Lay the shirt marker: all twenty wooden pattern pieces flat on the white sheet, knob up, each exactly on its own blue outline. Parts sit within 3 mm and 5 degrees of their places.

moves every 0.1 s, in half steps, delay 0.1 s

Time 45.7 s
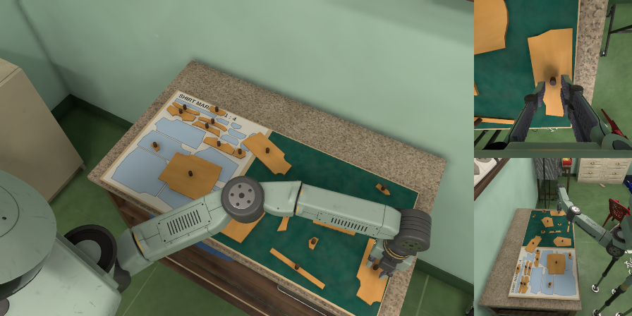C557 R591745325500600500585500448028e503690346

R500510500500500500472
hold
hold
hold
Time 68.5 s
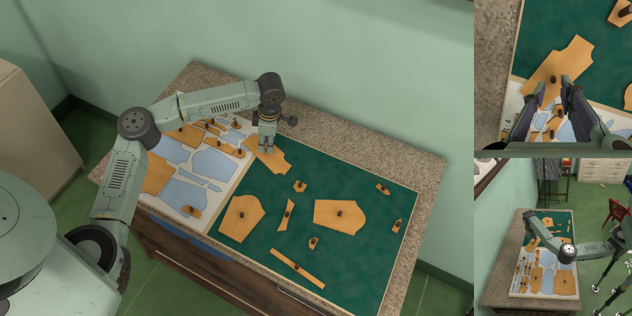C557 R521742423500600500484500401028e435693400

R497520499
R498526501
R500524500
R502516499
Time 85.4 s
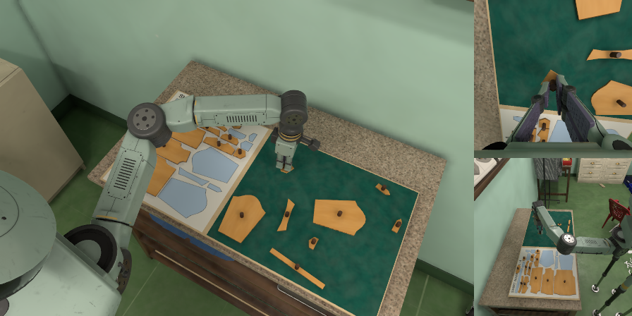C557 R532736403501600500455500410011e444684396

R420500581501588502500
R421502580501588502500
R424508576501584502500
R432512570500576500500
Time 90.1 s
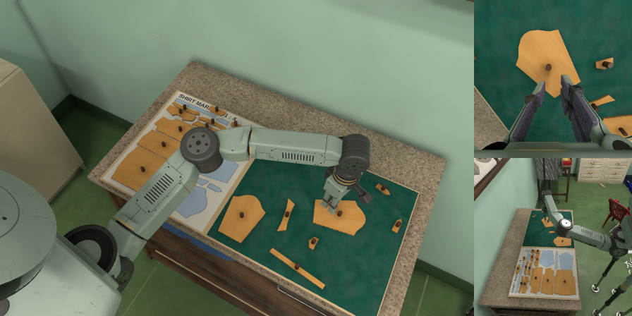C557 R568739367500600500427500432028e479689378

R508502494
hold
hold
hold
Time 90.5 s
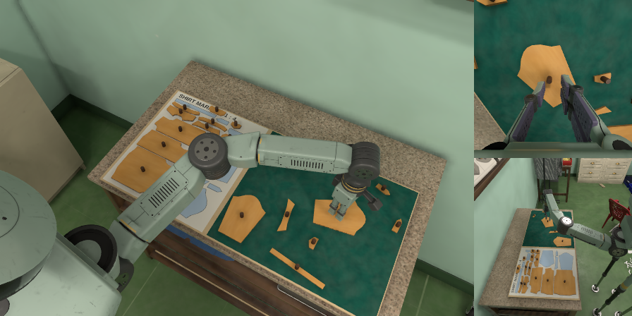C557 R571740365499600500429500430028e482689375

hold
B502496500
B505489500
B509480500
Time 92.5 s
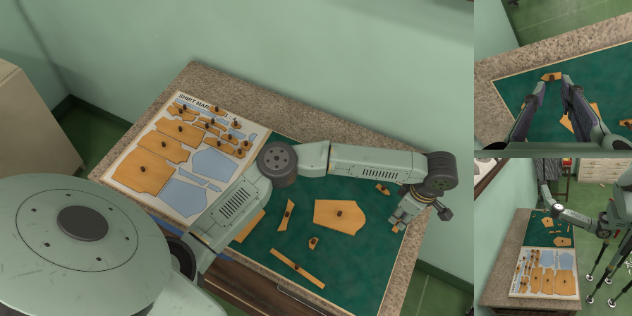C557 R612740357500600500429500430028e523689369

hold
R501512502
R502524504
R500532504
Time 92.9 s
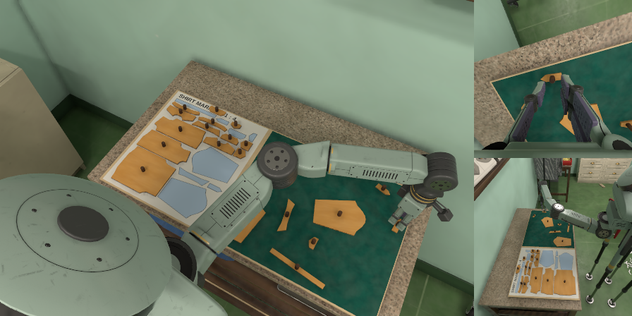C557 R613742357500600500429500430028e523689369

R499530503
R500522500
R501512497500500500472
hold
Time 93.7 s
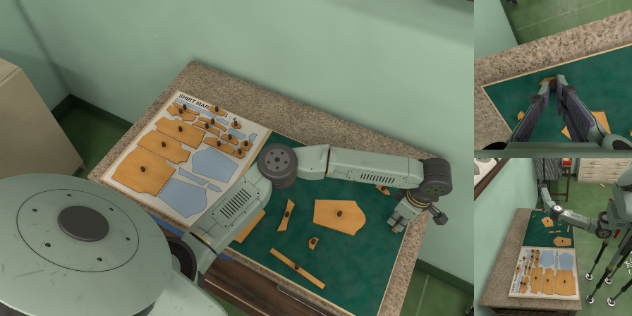C557 R613747358500600500429500430012e523693370

hold
R500492500
R500480500
R497468499
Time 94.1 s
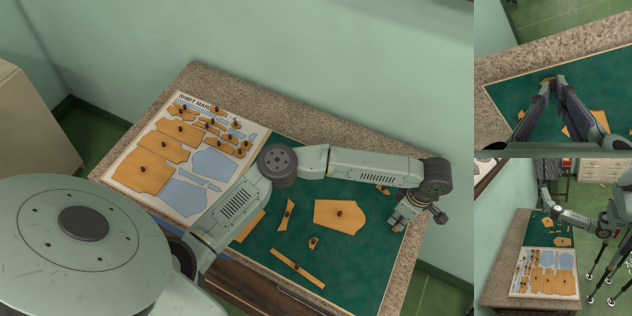C557 R613746358500600500429500430011e523692370

R494460501500502500500
R477460507500508500500
R453462513500516500500
R418476519500526500500
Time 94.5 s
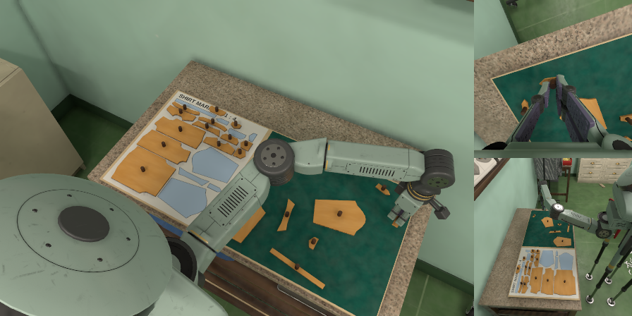C557 R609738359500600500426500433011e521688370

R392488525498532501500
R378496530498538501500
R372500531499540503500
R369500530499540503500
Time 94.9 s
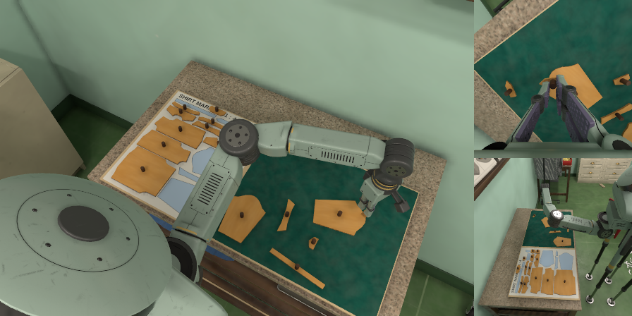C557 R586736365501600501411502454011e501686383

R371500529497540504500
R369500532497542504500
R370500532499542503500
R372502531499542503500
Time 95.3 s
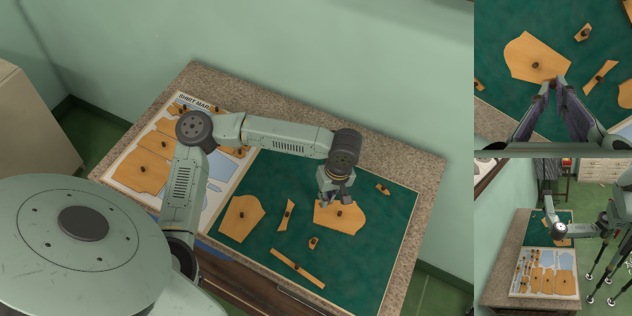C557 R558735372501600500402501482011e474687392

R369502530499542503500e364498492
R368500531499540503500e367494480
R369500530499540503500e369506472
R374500530499540503500e371496457
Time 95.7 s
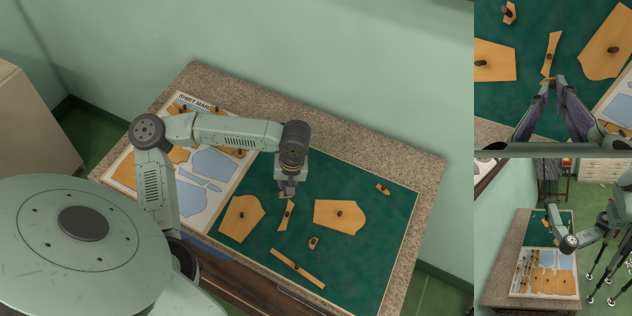C557 R530735378501600500401501513011e445688391

R370502532499542503500e373502448
R372500531499542503500e376498435
R372502531498540501500e382504425
R378506530498538501500e395502421
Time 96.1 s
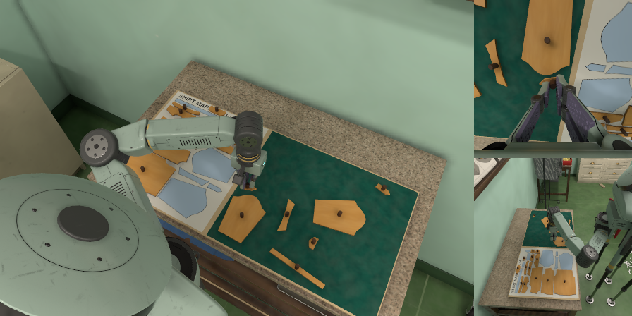C557 R503736385500600500409500542011e417689380

R390510526501534502500e412502423
R420514520501526502500e443504444
R454514512501514502500e470514471
R479512506499506503500e488512490
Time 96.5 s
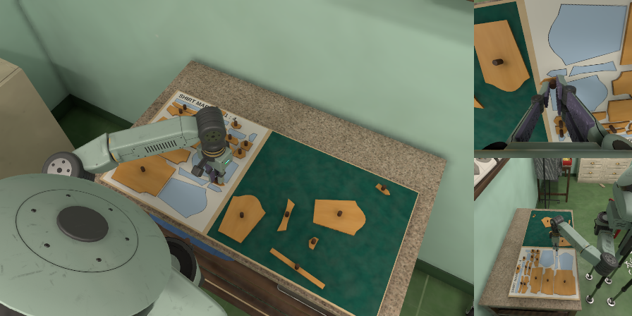C557 R482738390501600500421500561011e397691365

R492508502e496504497
R498506501
hold
R503500501
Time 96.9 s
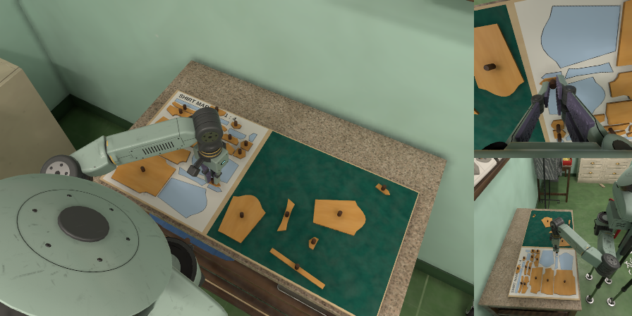C557 R480740391499600500422500562011e396692363

hold
R500502500
R500510500
R500520500
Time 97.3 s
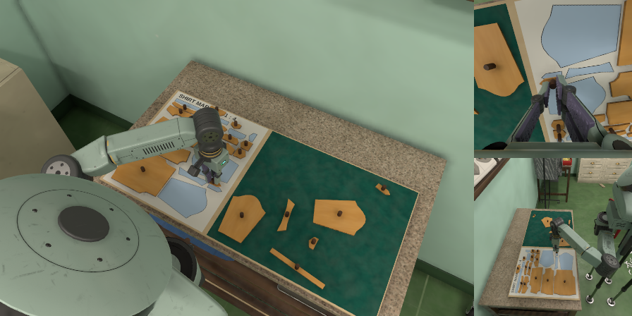C557 R481740391500600500422500562011e396692364

R500528500
R500530500
R500524500
R500518500
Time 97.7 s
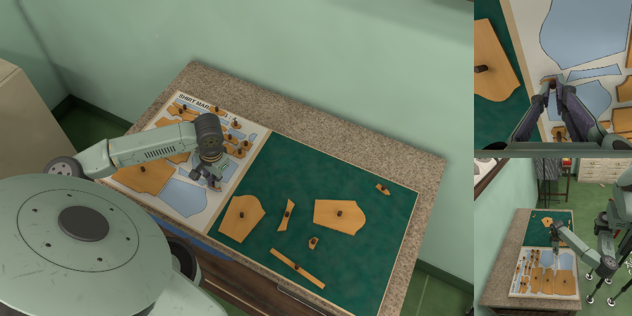C557 R481746391500600500422500562011e396695364

R500510500
R500504500502500499517
hold
hold
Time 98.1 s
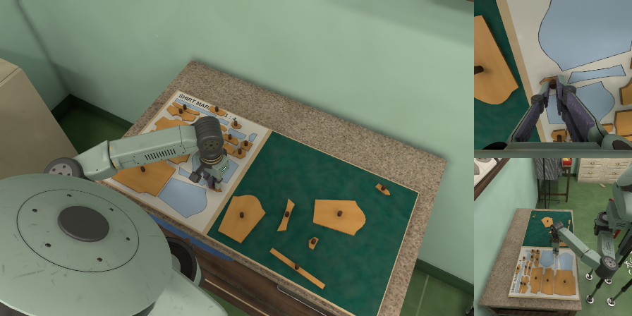C557 R481748391500600501422500562013e395696364

hold
hold
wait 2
R500492500
R500484500
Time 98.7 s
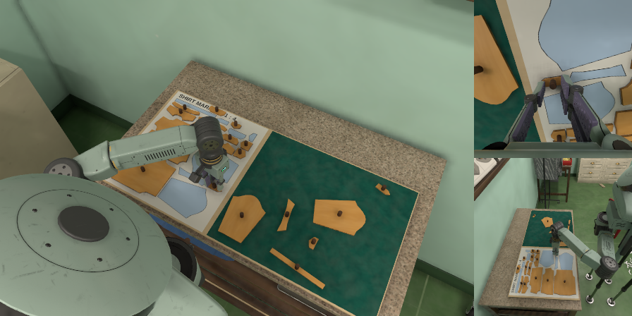C557 R481748391500600500422500562028e395696364

R504474498
R510466493
R530466480
R556470465498498501500
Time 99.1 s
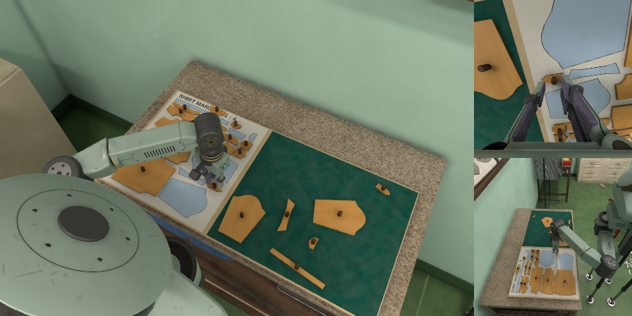C557 R482742390500600501422500562028e396694364

R585480451
R600490441500496500500
R608496434e592460559
R607500433499498498500e601460554
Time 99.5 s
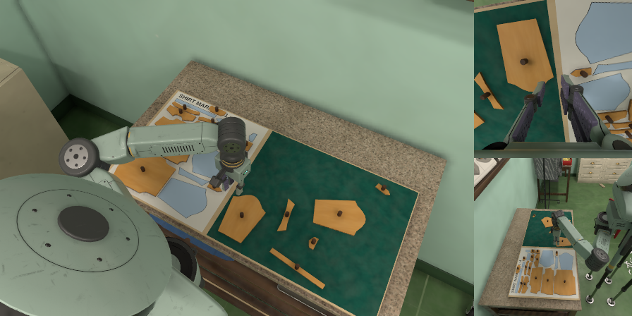C557 R498738380499600500421499561028e409686374

R609502432499496498500
R613502430
R613502432499498498500e635498546
R613502432499498498500e641512539
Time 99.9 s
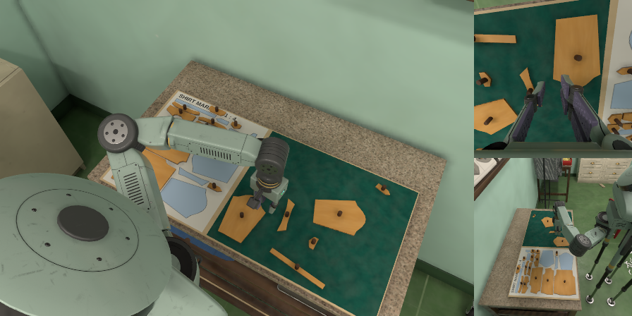C557 R521738365499600500419499559028e434678385

R608506434499496498500
R601510438
R579512452499498498500
R555514468
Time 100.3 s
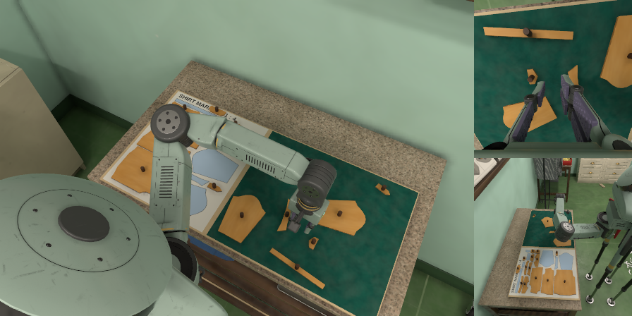C557 R545739350499600500418499557028e464678390

R529512486
R511508495
R502504499
hold
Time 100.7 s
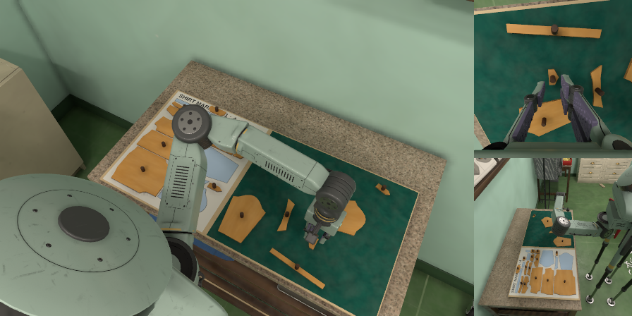C557 R552741345499600500418499557028e474678389

hold
R500510500
R500520500
R500526500
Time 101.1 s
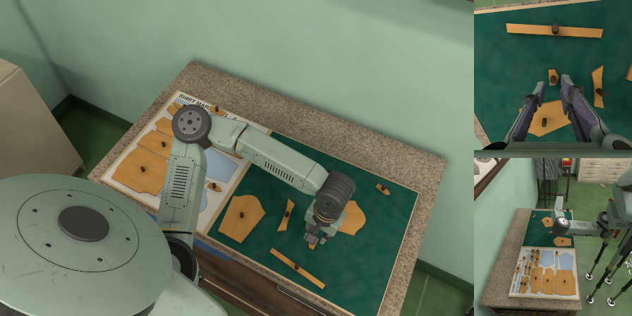C557 R552742345500600500418500557028e473678389

R500524500
R500518500
R500510500502500499472
hold
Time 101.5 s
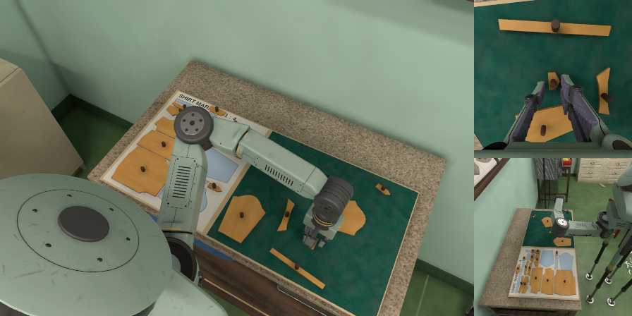C557 R552747345500600500418500557028e474680390

hold
hold
hold
hold
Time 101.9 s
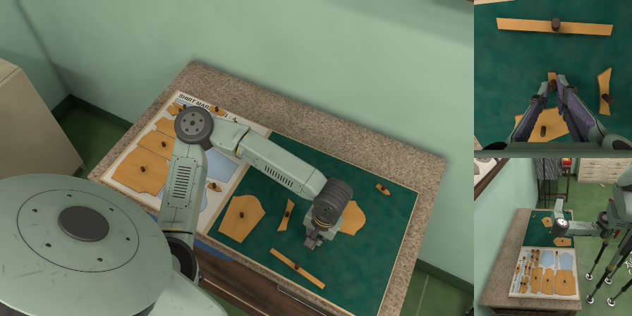C557 R552748345500600501418500557012e474680390

hold
hold
hold
R500492500
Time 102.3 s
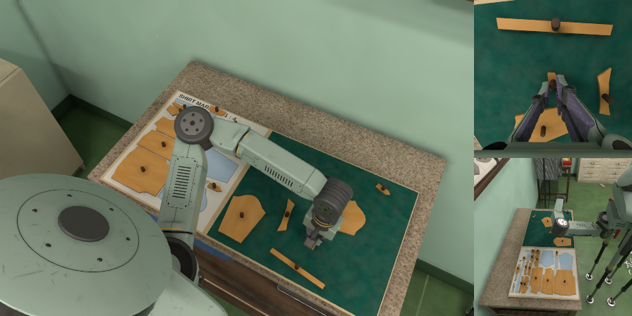C557 R552748345500600501418500557011e474680390

R500480500
R499468503
R498460505
R490460521498498501500
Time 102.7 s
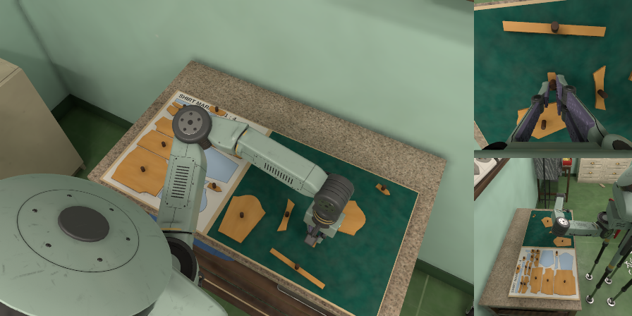C557 R552742346500600500418500557011e473679389

R481464543
R467476573
R456490596
R450496610500498500500
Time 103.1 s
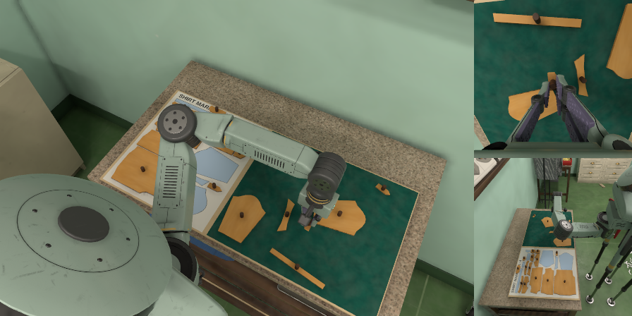C557 R547736358500600500417500556011e465678390

R449500613
R449502613
R448502615503498501500e440510492
R448500615
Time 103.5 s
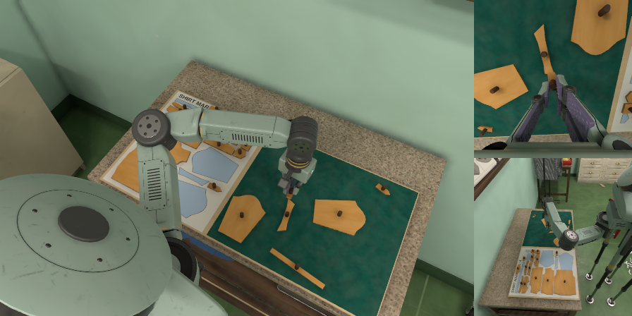C557 R536736382500600499417501555011e448683390

R447498614
R448500615
R448502615501498502500
R451502612
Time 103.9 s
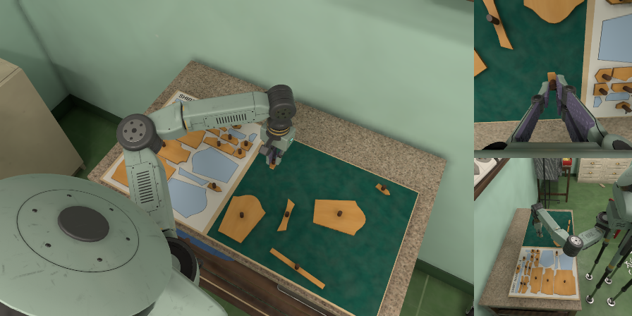C557 R525736408500600499416501555011e438686389

R451502612503498501500
R452506609
R455512598502498499500
R472514568
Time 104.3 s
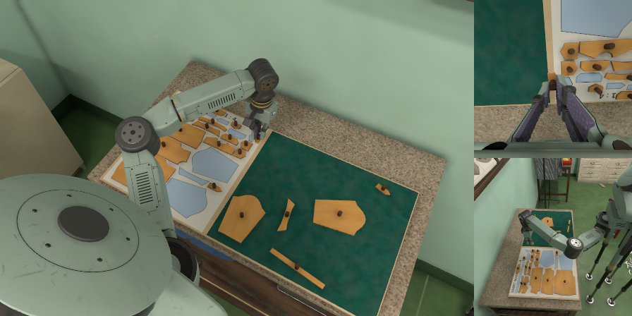C557 R515737432500600499416501554011e436689389

R483514542
R494512519
R500508504
R503504501
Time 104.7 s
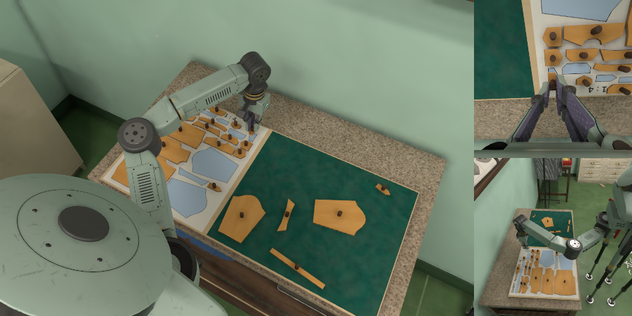C557 R511739440500600500415500553011e437691390

hold
hold
hold
R502510499
R502522499
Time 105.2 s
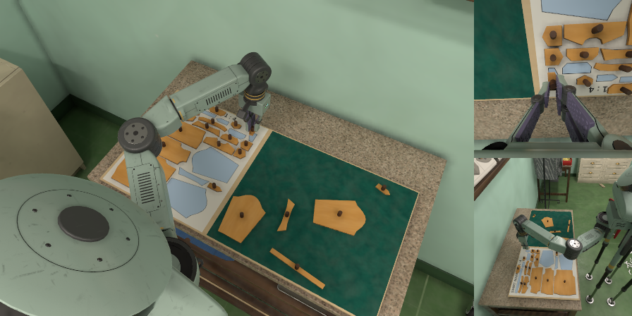C557 R511740440500600500415500553011e437691390

R500530500
R500528500
R500522500
R500518500
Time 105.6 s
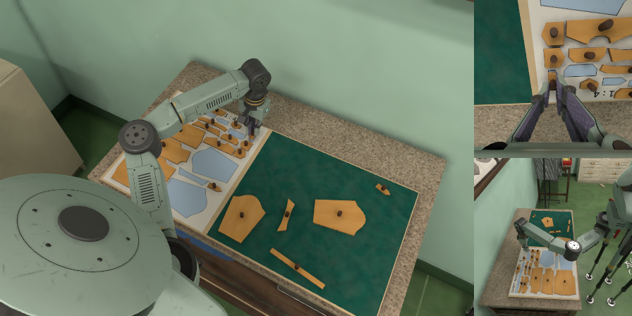C557 R512746440500600500415500553011e437694390

R498510501
R500504500500502500517
hold
R500500500500500500500
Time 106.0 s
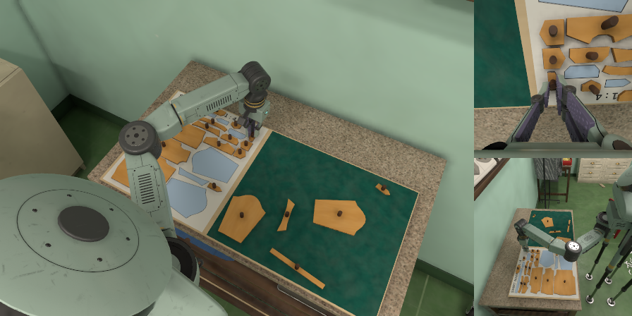C557 R511748440500600500416500554013e436695390

hold
hold
hold
R500498500
R500492500
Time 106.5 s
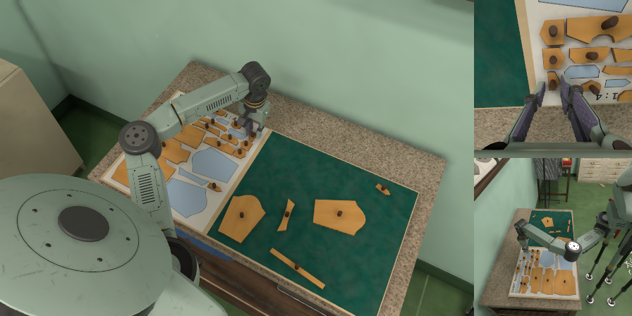C557 R511748440500600500416500554028e436695390

R502484499
R504474498
R511466495
R532466484500504500500
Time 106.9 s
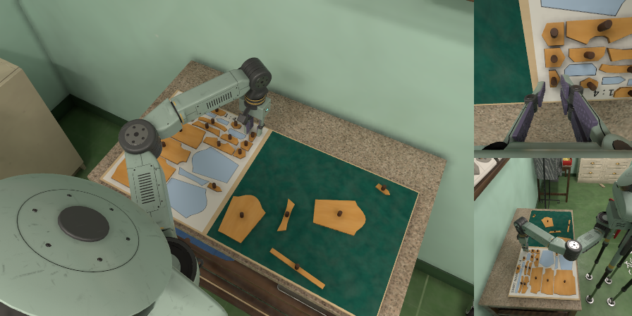C557 R512743439500600500416500554028e437693390

R559470470500506500500
R586480457500508500500
R602492449500510500500
R611498444500512500500
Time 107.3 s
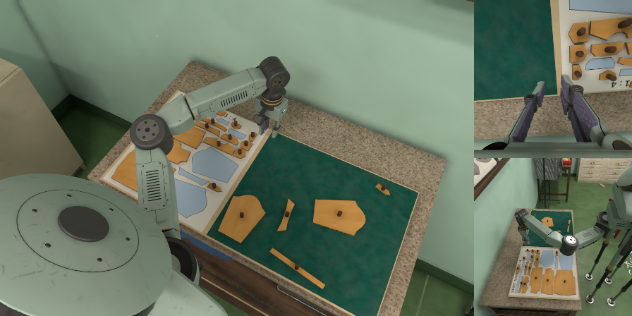C557 R526738432500600500418500558028e445690391

R616500442500512500500
R617498439500512500500
R613500441500512500500
R613500443500512500500
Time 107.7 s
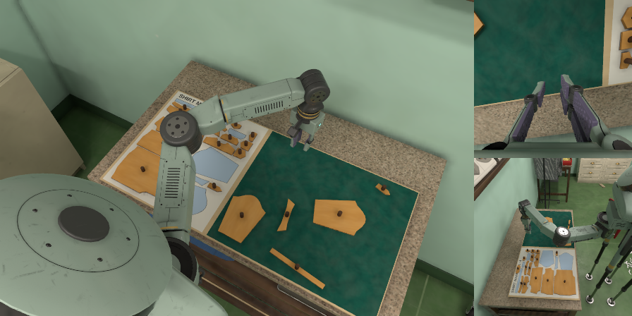C557 R551737419500600500424500565028e463689393

R614500443502512499500
R616500442501510497500
R614500443501510497500
R613502443500512500500
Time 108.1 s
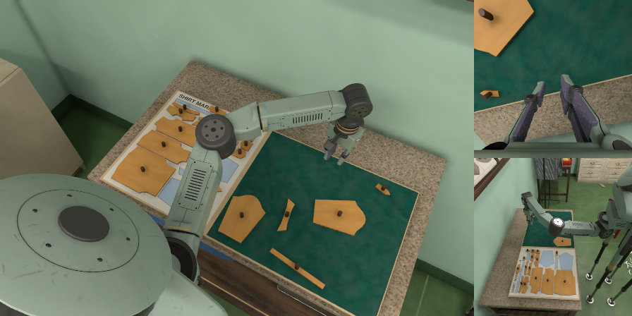C557 R576737406500600500430500571028e486689390

R614504443500512500500
R614508443501512497500
R605510447501510497500
R581512461502508499500
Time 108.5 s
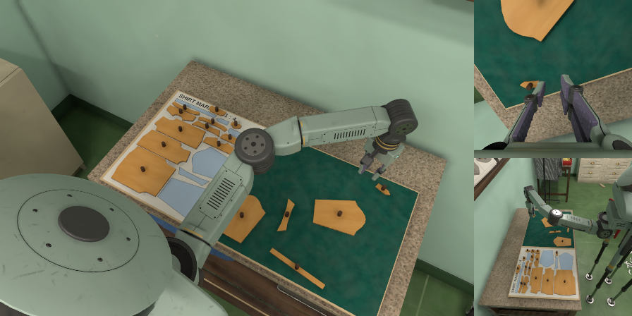C557 R600739393499600499436500577028e510690379

R558514473502506499500
R531512487
R510508497
R501504502501500497500
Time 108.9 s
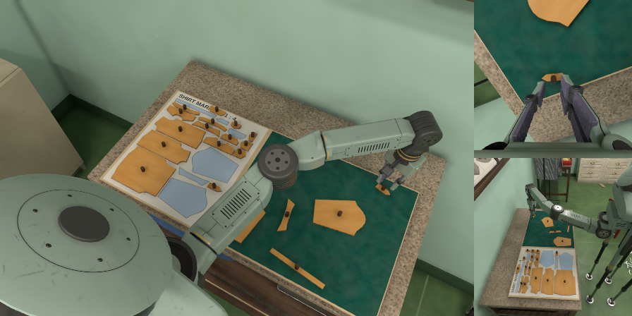C557 R611741387499600500439500579028e524692369

hold
hold
R500510500
R498520501
